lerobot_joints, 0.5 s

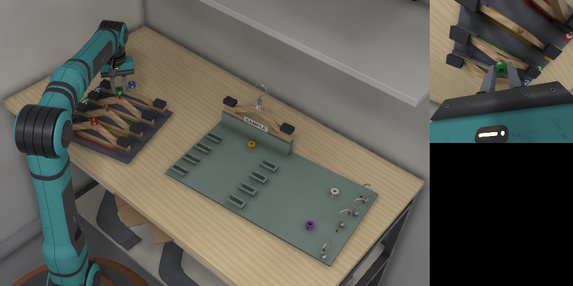R joints -18 -1 103 0 77 -23, 618 182 135, 0 0 -100, -66 75 0, 24. Camera -612 -798 1376, 65 32 -69, 46 -89 3
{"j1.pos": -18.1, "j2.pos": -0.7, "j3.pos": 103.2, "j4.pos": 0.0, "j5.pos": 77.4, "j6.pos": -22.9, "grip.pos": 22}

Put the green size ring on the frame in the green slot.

{"j1.pos": -18.1, "j2.pos": -0.4, "j3.pos": 105.6, "j4.pos": 0.0, "j5.pos": 74.6, "j6.pos": -23.0, "grip.pos": 1}
